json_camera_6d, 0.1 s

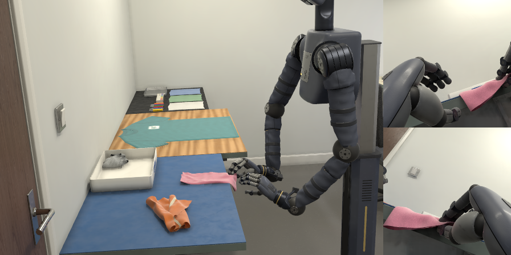R 184 205 2057, -85 41 -33, -34 -91 -24, 0, tips 15 36 125, 19 50 125, 5 51 127, -12 47 122, -28 49 109. L 226 241 1928, -83 15 54, 33 91 26, 45, tips 15 -17 124, 21 -77 125, 4 -77 125, -12 -77 121, -28 -79 109. Base. Camera 748, -6 -96 -26
{"right": {"position": [0.184, 0.205, 2.057], "rotation": [0.402, 0.094, -0.911, -0.344, -0.907, -0.245], "gripper": 0.000, "thumb": [0.015, 0.036, 0.125], "index": [0.019, 0.050, 0.125], "middle": [0.005, 0.051, 0.127], "ring": [-0.012, 0.047, 0.122], "little": [-0.028, 0.049, 0.109]}, "left": {"position": [0.226, 0.241, 1.928], "rotation": [0.454, -0.388, 0.802, 0.327, 0.910, 0.256], "gripper": 0.045, "thumb": [0.015, -0.017, 0.124], "index": [0.021, -0.077, 0.125], "middle": [0.004, -0.077, 0.125], "ring": [-0.012, -0.077, 0.121], "little": [-0.028, -0.079, 0.109]}, "base": [0.000, 0.000, 0.000]}

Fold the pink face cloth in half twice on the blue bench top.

{"right": {"position": [0.184, 0.205, 2.056], "rotation": [0.402, 0.093, -0.911, -0.344, -0.907, -0.245], "gripper": 0.000, "thumb": [0.017, 0.057, 0.118], "index": [0.020, 0.039, 0.121], "middle": [0.005, 0.043, 0.123], "ring": [-0.012, 0.047, 0.122], "little": [-0.027, 0.049, 0.109]}, "left": {"position": [0.215, 0.250, 1.946], "rotation": [0.414, -0.370, 0.831, 0.308, 0.917, 0.255], "gripper": 0.046, "thumb": [0.015, -0.016, 0.124], "index": [0.021, -0.077, 0.125], "middle": [0.004, -0.077, 0.125], "ring": [-0.012, -0.078, 0.121], "little": [-0.028, -0.080, 0.109]}, "base": [0.000, 0.000, 0.000]}
